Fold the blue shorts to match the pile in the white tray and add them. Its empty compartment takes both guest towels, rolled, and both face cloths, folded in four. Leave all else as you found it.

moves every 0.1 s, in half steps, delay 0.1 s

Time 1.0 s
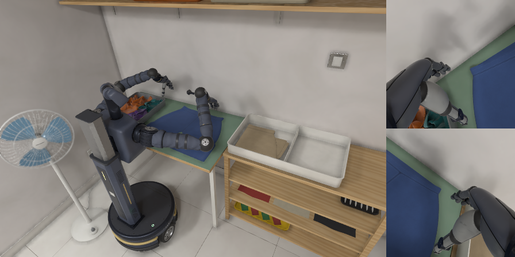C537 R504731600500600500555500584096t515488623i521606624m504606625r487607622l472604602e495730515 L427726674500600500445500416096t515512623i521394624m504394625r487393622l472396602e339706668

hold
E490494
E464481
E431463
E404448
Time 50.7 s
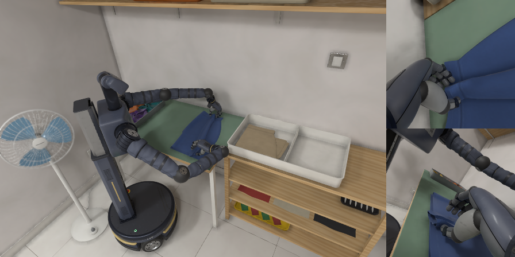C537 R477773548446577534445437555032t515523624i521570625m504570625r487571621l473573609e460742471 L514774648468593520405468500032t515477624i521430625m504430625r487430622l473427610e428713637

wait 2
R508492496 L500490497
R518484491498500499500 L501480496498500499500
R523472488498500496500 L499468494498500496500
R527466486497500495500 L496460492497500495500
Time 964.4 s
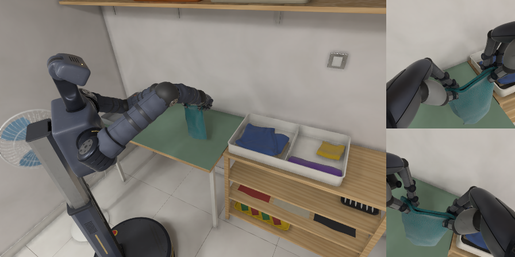C537 R492691549479593532552483584002t515535626i520553626m504551627r488547622l473549609e463611450 L472691560543590497448522417001t514465626i524449626m507449627r490458557l478459552e376694573

hold
hold
hold
hold
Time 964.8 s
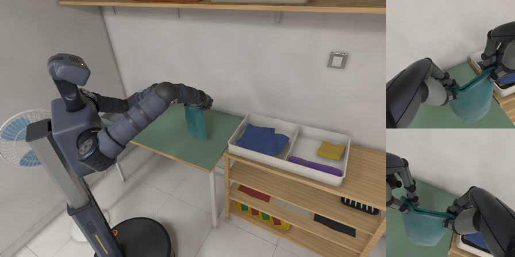C537 R492691549479593532552483584002t515535626i520553626m504551627r488547622l473549609e463611450 L472691560543590497448522417001t514465626i524449626m507449627r490458557l478459552e376694573

hold
R505498491503504499500 L505500496503504499500
R509498485505508499500 L512500491505508499500
R514498476508512498500 L521498485508510498500
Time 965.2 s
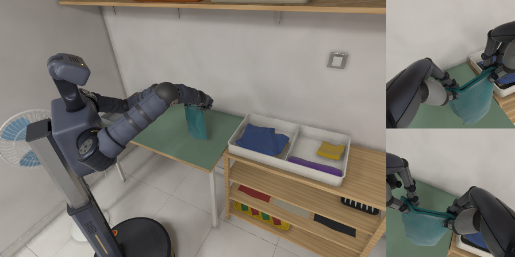C537 R493691548481592534554481582002t515535626i520553626m504551627r488547622l473549609e464611447 L473691560544590497446524419001t514465626i524449626m507449627r490458557l478459552e376694573

R519500469511514497500 L525498482509514496500t502482495i498507498
R520502467511514497500 L526500480512516496500t502483495i498506498
R519500469511516497500 L526500480512514496500t502482494
R518498471511516497500 L525500482511514497500t502480494i498508497m499508496
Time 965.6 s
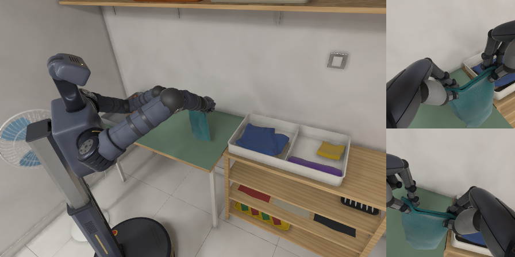C537 R497691541487589543562473573002t515535626i520553626m504551627r488547622l473549609e470613437 L479691556546589500438531428001t514465626i524449626m507449627r490458557l478459552e378694572

R518500471513516498500 L525500482511516497500t502478493i498509497m499509495r500499499
R519502469513516498500 L525500482512516496500t502476492i497509496m498510495l500499499
R519500469511514497500 L526500483512514496500t502475491i496510496m498511494
R514500476508510498500 L520498486509512496500t502474491i496510496
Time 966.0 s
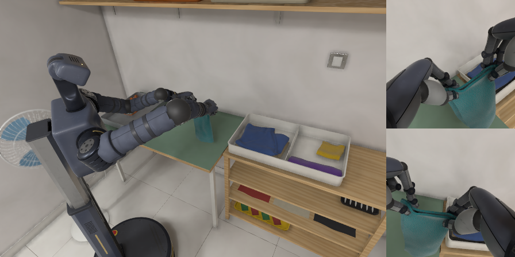C537 R501691535494585552570466563002t515536626i520553626m504552627r488547622l473549609e475619426 L485691552548588502432539438001t514465626i524450626m506449626r490457556l478458551e380694571

R510500483505508499500 L512498491507508497500
L505500499503504499500
R501498498503502499500
hold
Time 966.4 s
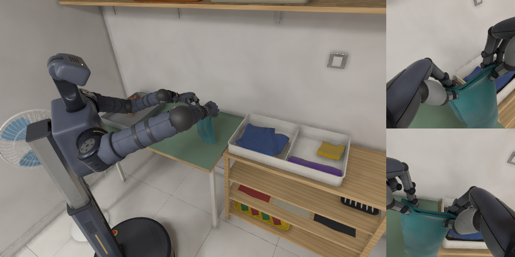C537 R502691533497584554572464560002t515536626i520553626m504552627r488547622l473549609e476622423 L487691550549587502430541442001t514465626i523450626m507449626r490457556l478458551e381694571

hold
hold
hold
hold
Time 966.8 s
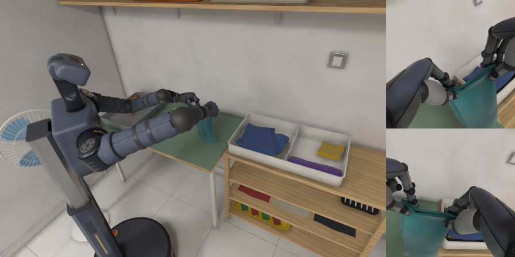C537 R502691533497583555572463559002t515536626i520553626m504552627r488547622l473549609e476622423 L487691550549587502430541442001t514465626i523450626m507449626r490457556l478458551e381694571

Re501502498
Re507520488
Re512536479
Re513544475
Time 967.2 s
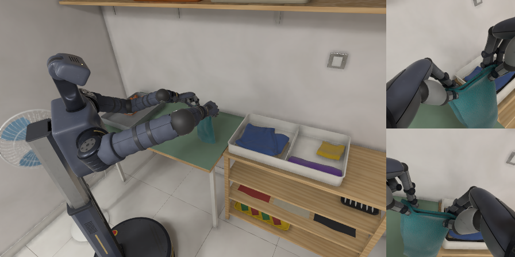C537 R502691534497584555572463559002t515536626i520553626m504552627r488547622l473549609e477624422 L486691551549587502430541442001t514465626i523450626m507449626r490457556l478458551e381693571

Re512548477
Re511554478
Re509558477
Re507562481
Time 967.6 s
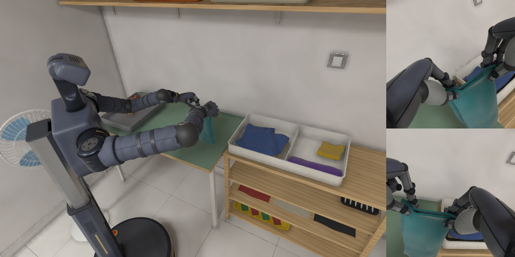C537 R502691533497584555572463559002t515536626i520553626m504552627r488547622l473549609e480637415 L487691550549587502430541442001t514465626i523450626m507449626r490457556l478458551e381693571

Re504562481
Re501564487
Re497570489 Le500498504
Re495572490
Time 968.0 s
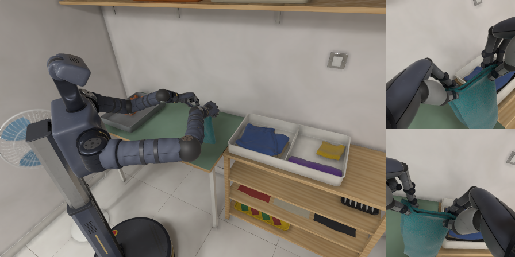C537 R502691533497584555572464559002t515536626i520553626m504552627r488547622l473549609e480647413 L487691550549587502430541442001t514465626i523450626m507449626r490457556l478458551e381694571

Re490576497
Re487576499
Re483578506
Re479576511
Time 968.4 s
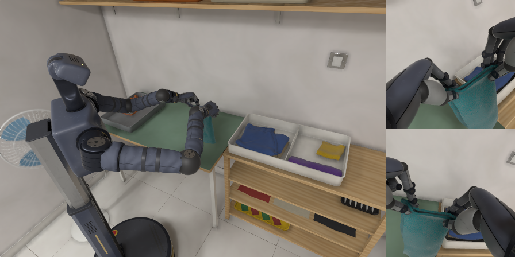C537 R502691533497584555572464560002t515536626i520553626m504552627r488547622l473549609e478667412 L487691550549587502430541442001t514465626i523450626m507449626r490457556l478458551e381693572

Re475576515
Re474568517
R501500498
Re492516505
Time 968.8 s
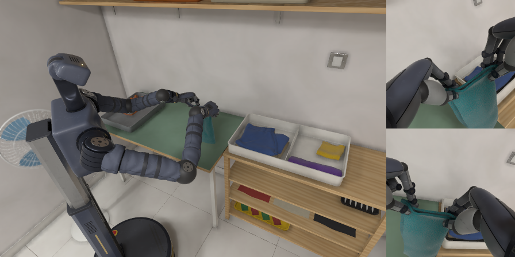C537 R502691534497584555572464560002t515536626i520553626m504552627r488547622l473549609e474679415 L487691551549587502430541442001t514465626i523450626m507449626r490457556l478458551e381693572

hold
hold
R500496500500500500500
hold
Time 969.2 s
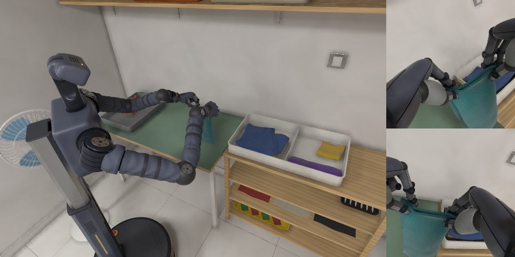C537 R502691533497584555572464559002t515536626i520553626m504552627r488547622l473549609e472681415 L487691550549587502430541442001t514465626i523450626m507449626r490457556l478458551e381693572

hold
hold
hold
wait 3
B500500498
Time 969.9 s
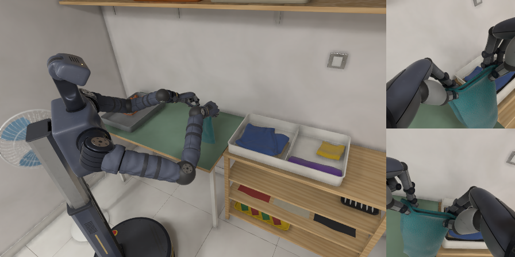C537 R502691533497584554572464560002t515536626i520553626m504552627r488547622l473549609e473681415 L487691550549587502430541442001t514465626i523450626m507449626r490457556l478458551e381693572

B500500491
B500500480
R502498497 L498500499 B500500467
R503498495 L500500496 B500500456
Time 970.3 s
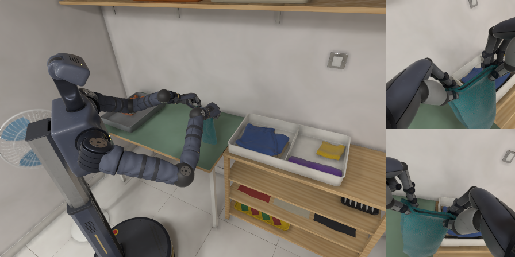C537 R505691528499584554574464557002t515536626i520553626m504552627r488547622l473549609e471681412 L490691546549587500428541445001t514465626i523450626m507449626r490457556l478458551e384693571

B500500446
R503498495 B500500438
B500500432
L500500500 B500500427
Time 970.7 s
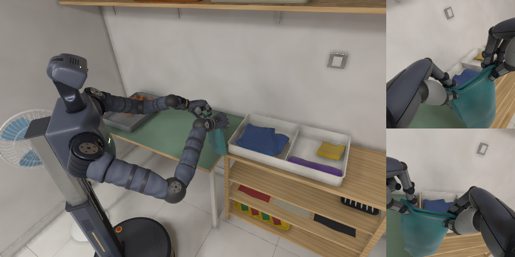C537 R516691501509584554582464543002t515536626i520553626m504552627r488547622l473549609e463681395 L504691521549587492419541458001t515465626i523449626m507449626r490457556l478458551e402693565

B500500423
B500500422
R498496498 B500500422
B500500425
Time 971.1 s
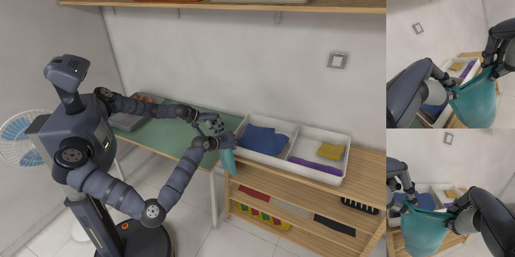C537 R522691458522584550591464521002t514536626i520553626m504552627r488547622l473549609e442681367 L516691481545587480411541480001t515465626i523449626m507449626r490457556l478458551e432693547

B500500429
L498500504 B500500436
B500500443
R500498502 B500500453
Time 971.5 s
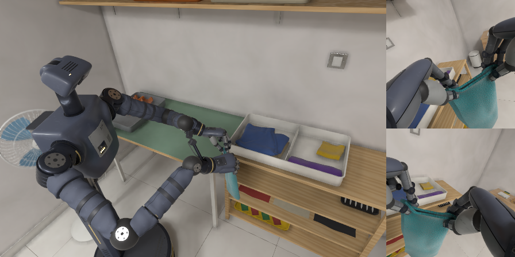C537 R520691429531584545593464504002t514536626i520553626m504552628r488547622l473549609e427681355 L518691452541587472409541496001t515465626i523449626m507449626r490457556l478458551e445693535

L499500506 B500500463
R501498504 B500500474
L500502508 B500500486
R501498506 L500502508 B501500496
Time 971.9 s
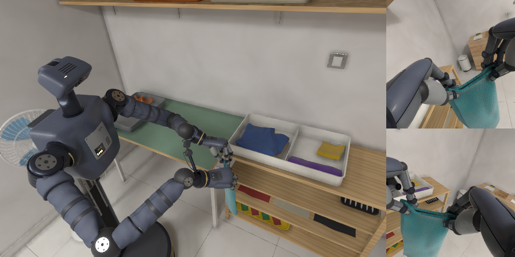C537 R517691412535584542593464494002t514536626i520553626m504552628r488547622l473549609e414681347 L517691435537587468409541506001t515465626i523449626m507450626r490457556l478458551e454693523

L502500508 B506500501
B512500501
B518500501
B524500501
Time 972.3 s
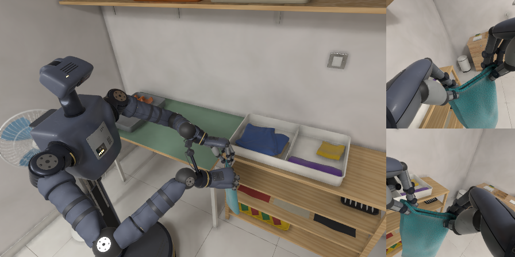C537 R521691412535584542593464495002t514536626i520553626m504552628r488547622l473549609e419681346 L521690435538587468409541506001t515465626i523449626m507450626r490457556l478458551e459693522

B531500500
B536500500
B541500500
B546500500
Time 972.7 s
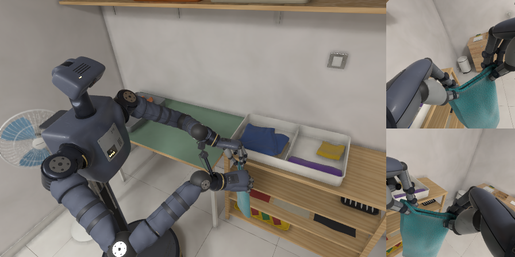C537 R533691408535584542593464495002t514536626i520553626m504552628r488547622l473549609e429681343 L533690431538587468409541506001t515465626i523449626m507450626r490457556l478458551e469693519

B551500500
B556500500
B559500500
B562500500
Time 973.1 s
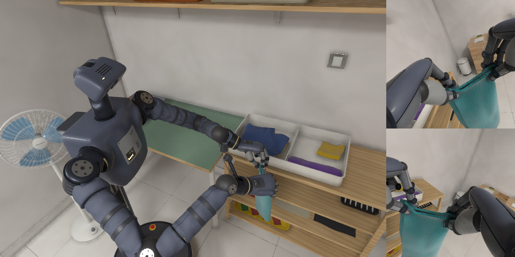C537 R555691402535584542593464495002t514536626i520553626m504552628r488547622l473549609e450681337 L555690425538587468409541506001t515465626i523449626m507450626r490457556l478458551e490693513

R500498500 B565500500
B568500500
B569500500
B570500500
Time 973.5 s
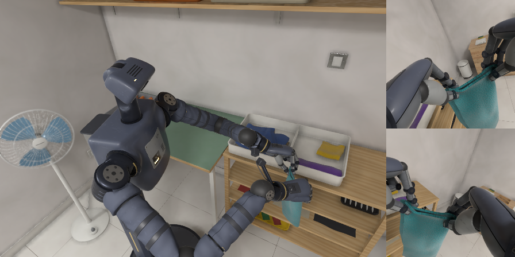C537 R586691393535584542593464495002t514536626i520553626m504552628r488547622l473549609e484681327 L586690416538587468409541506001t515465626i523449626m507450626r490457556l478458551e524693503

B571500500
B572500500
B571500500
B569500500
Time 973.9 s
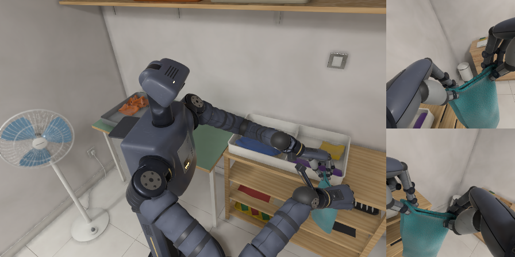C537 R612691385535584542593464495002t514536626i520553626m504552628r488547622l473549609e506681320 L613691408537587468409541506001t515465626i523449626m507450626r490457556l478458551e546693497

B567500500
B566500500
B563500500
B559500500
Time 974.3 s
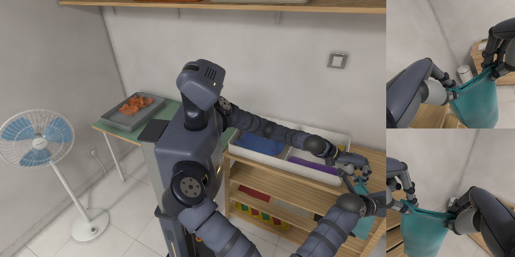C537 R640691377535584542593464495002t514536626i520553626m504552628r488547622l473549609e535681312 L641691400537587468409541506001t515465626i523449626m507450626r490457556l478458551e574693489

B555500500
B552500500
B547500500
B542500500
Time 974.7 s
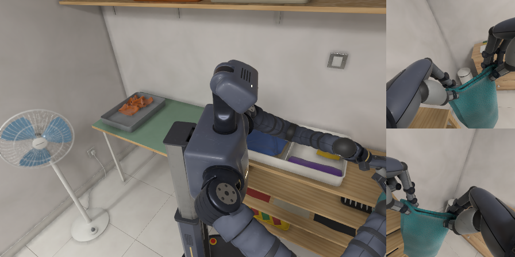C537 R663691370535584542593464495002t514536626i520553626m504552628r488547622l473549609e558681305 L663691393537587468409541506001t515465626i523449626m507450626r490457556l478458551e598693482

B537500500
B531500500
B525500500
B519500500
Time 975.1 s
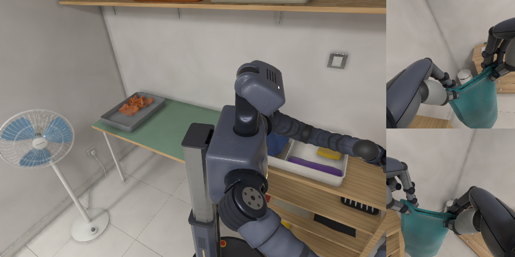C537 R678691366535584542593464495002t514536626i520553626m504552628r488547622l473549609e574681300 L678691389537587468409541506001t515465626i523449626m507450626r490457556l478458551e614693477

B513500500
hold
B502500503
B502500509
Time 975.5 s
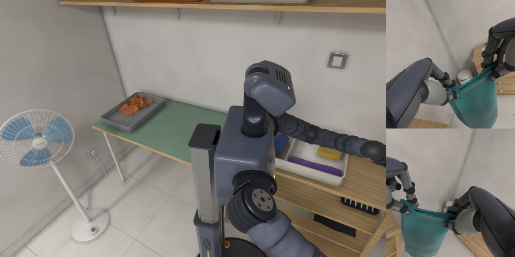C537 R682691365535584542593464495002t514536626i520553626m504552628r488547622l473549609e580681299 L683691388537587468409541506001t515465626i523449626m507450626r490457556l478458551e619693475

B503500518
B504500528
R505500503 L503504506 B506500537
L501502508 B508500545
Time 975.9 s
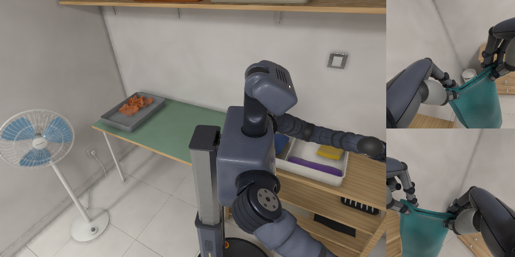C537 R687691377532584544593464502002t514536626i520553626m504552628r488547622l473549609e590681303 L685691400540587471409541498001t515465626i523449626m507450626r490457556l478458551e615693482

B509500552
B510501559
R500498502 B511501565
R500498504 B513501570
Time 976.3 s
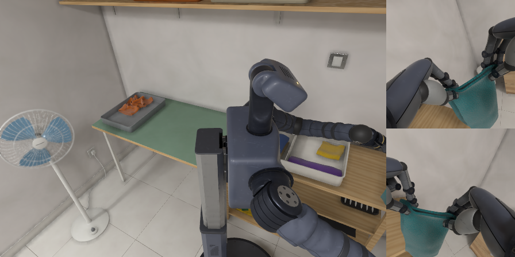C537 R693691405523584549591464518002t514536626i520553626m504552627r488547622l473549609e611681316 L688691428544587479411541483000t515465626i523449626m507449626r490457556l478458551e605693497

L500502506500498500500 B513501574
B514501578
L497500504 B514501580
B514501582
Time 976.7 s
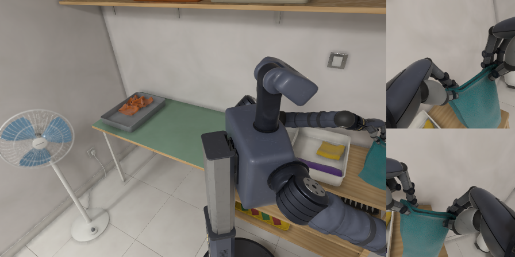C537 R695691439513584553586464536002t515536626i520553626m504552627r488547622l473549609e630681332 L685691460548587488416541464000t514465626i523449626m507449626r490457556l478458551e592693509

B514501582
B514501581
B514501579
B514501576
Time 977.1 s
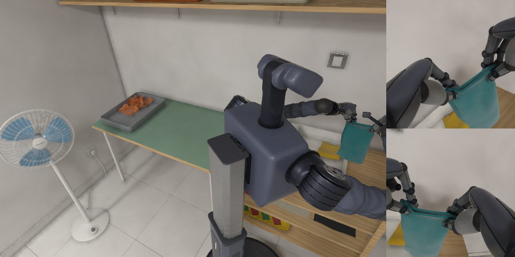C537 R686691484498584554573464558002t515535626i520553626m504552627r488547622l473549609e655681367 L671691502549587502429541443000t514465626i523450626m507449626r490457556l478458551e566693524

B513501572
B512501568
B511501562
B510501555
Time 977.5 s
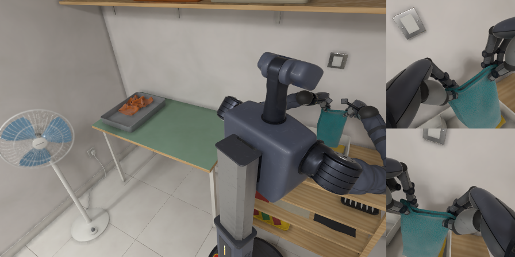C537 R674691513488584553561464571002t516535626i520553626m504551627r488547622l473549609e664681388 L656691527548587511441541431000t513464626i523450626m507449626r490457556l478458551e550693529

B508501548
R503498497 L500498497 B507501540
L500498497 B506501532
R503498494 B504500523
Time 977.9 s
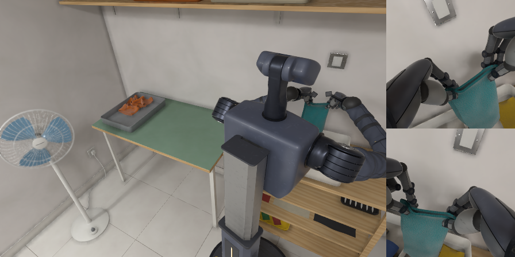C537 R660691533480584551550464579002t516535626i520553626m504551627r488547622l473549609e669681412 L640691544546587518452541423000t513464626i523450626m507449626r490457556l478458551e533693531

L502500499i498510496 B502500514
R503498495 L502500496
hold
hold
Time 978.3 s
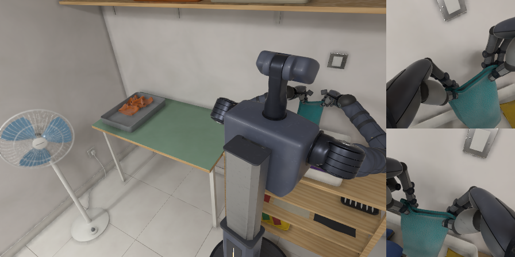C537 R658691536479584550548464580002t516535626i520553626m504551627r488547622l473549609e670681415 L637691547546587519454541421000t514465626i524450625m507449626r490457556l478458551e531693531

hold
L498500501500502500500
hold
hold
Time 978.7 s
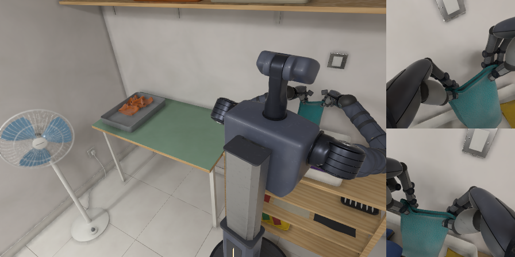C537 R658691536479584550548464580002t516535626i520553626m504551627r488547622l473549609e670681415 L638691547546587519453541422000t514465626i524450625m507449626r490457556l478458551e531693531

hold
R500500500
R500500500 L500500500
R501498502 L501498502
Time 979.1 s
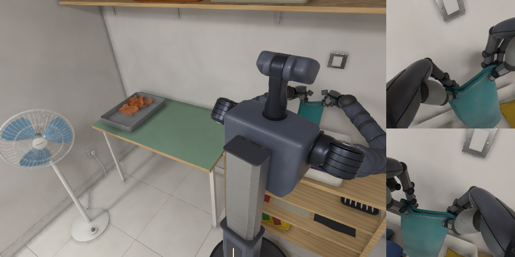C537 R658691536479584550548464580002t516535626i520553626m504551627r488547622l473549609e669681415 L638691547546587519453541422000t514465626i524450625m507449626r490457556l478458551e531693531

R511490507 L509492508
R519482513 L520484515t503477492i497508497m499510495
R531476521498500501500 L531478521500500503500t503475491i497509496m498511494
R539474528 L537474529t503474491m498511494
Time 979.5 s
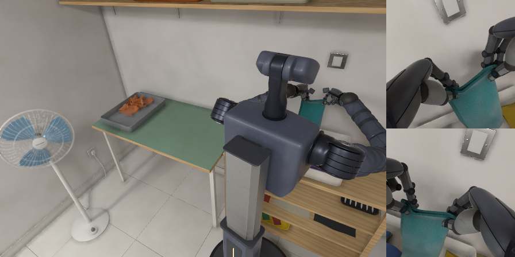C537 R662688539479584550548464580002t516535626i520553626m504551627r488547622l473549609e670678417 L642688550545587518453541422000t513465626i524450625m507449627r490457556l478458551e535691532

R538474534500502503500 L538472536
R535474536 L535474539498502501500
R533474537498502501500 L533476540
R533476540498500501500 L532478541498500501500
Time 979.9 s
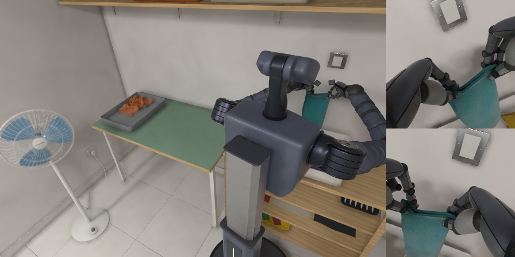C537 R669683545478584550549465580002t516535626i520553626m504551627r488547622l473549609e669674423 L649683556544588517452539422000t513465626i524451625m506449627r490457556l478458551e541687533

R533478543497500503500 L530480543498498504500
R533482540 L530480543e531466506
R527486532498500501500m500491496 L525486534498500501500e522470505
R518492522 L516492523498500501500
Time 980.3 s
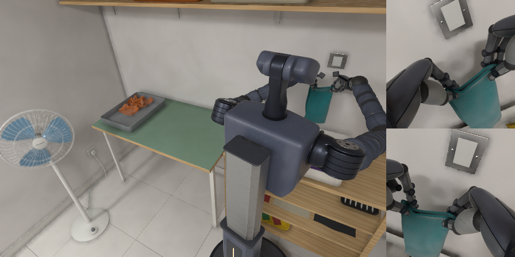C537 R676679555476585548549468581002t516535626i520553626m504551627r488547622l473549609e665665434 L656679566542589516451537421000t513465626i524451625m506449627r490457556l478458551e550679534

R508494509 L506494511
R503498500
hold
hold
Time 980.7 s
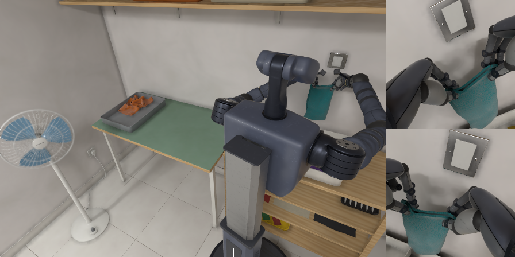C537 R677679556476585548549468581002t516535626i520553626m503551627r488547622l473549609e664664436 L657678567542589516451537421000t513465626i524451625m506449627r490457556l478458551e551678534

hold
hold
hold
L499502498
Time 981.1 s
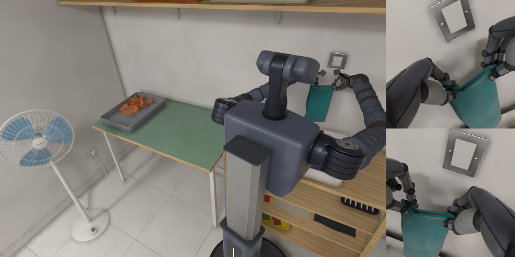C537 R677679556476585548549468581002t516535626i520553626m503551627r488547622l473549609e664664436 L657678567542589516452537421000t513465626i524451625m506449627r490457556l478458551e551678534

R502506499e503504500 L499508498e500510500
R502520499e503518500 L500520500e500522500
R502534499e502532499 L500534500e500534500
R502544499e500540500 L500544503e497540500
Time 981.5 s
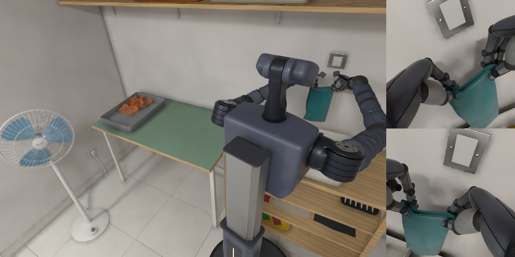C537 R677683556476585548549468581002t516535626i520553626m503551627r488547622l473549609e664668436 L657683567542589516452537421000t513465626i524451625m506449627r490457556l478458551e551682534

R502548499e500542500 L498548501e497542500
R500542500e500540500 L498542501e497540500
R502538499e500538500 L499538498e500540500
R502538499e500540500 L499538498e500540500
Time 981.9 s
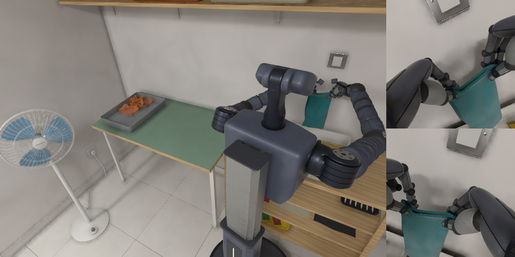C537 R677692556476585548549468581002t516535626i520553626m503551627r488547622l473549609e664675436 L657692567542589516451537421000t513465626i524451625m506449627r490457556l478458551e550689533

R502538499e500540500 L500540500e498540501
R502540499e500540500 L498540501e498540501
R500536500e500538500 L498536501e500538500
R500536500e500538500 L498536501e500538500
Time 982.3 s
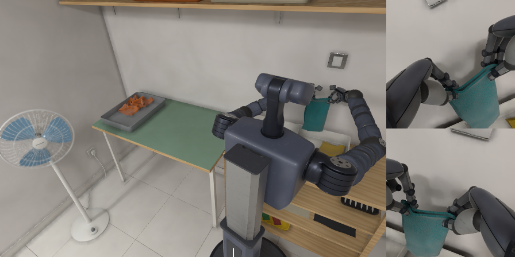C537 R677702556476585548549468581002t516535626i520553626m503551627r488547622l473549609e664686436 L657701567542589516451537421000t513465626i524451625m506449627r490457556l478458551e550700533

R500536497e500538500 L500538500e500538500
R500534497e502536499 L499534498e498536501
R502534499e500536500 L499534498e498536501
R502536499e500536500 L498536501e498538501
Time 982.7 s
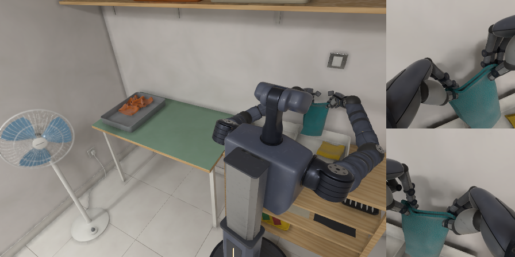C537 R677709556476585548549468581002t516535626i520553626m503551627r488547622l473549609e664694436 L657709567542589516451537421000t513465626i524451625m506449627r490457556l478458551e550708533

R500536500e500536500 L498538501e500538500
R502534499e500536500 L500534500e501536502
R502526499e501532502 L500526500e503532503
R502512499e501518502 L500514500e503520503
